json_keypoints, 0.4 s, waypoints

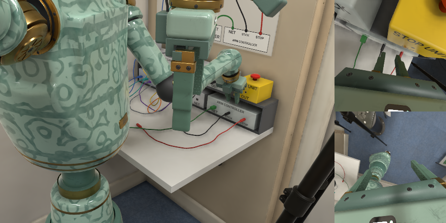R 349 -298 451, 0 0 -100, 0 -100 0, 110. L 435 516 133, 17 41 -90, 91 -41 -1, 27. Base. Camera 393 -671 611, -17 89 -43, 98 21 4
{"right": {"points": [349.1, -297.5, 571.1, 349.2, -232.9, 450.9, 349.3, -362.9, 451.3]}, "left": {"points": [413.9, 466.6, 240.4, 456.5, 505.9, 132.6, 413.2, 525.2, 133.0]}, "base": [0.0, 0.0, 0.000]}

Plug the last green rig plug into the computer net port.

{"right": {"points": [348.7, -297.4, 571.3, 349.0, -232.7, 451.1, 349.0, -362.7, 451.5]}, "left": {"points": [314.7, 525.4, 330.5, 341.4, 561.3, 216.3, 291.3, 567.0, 217.5]}}
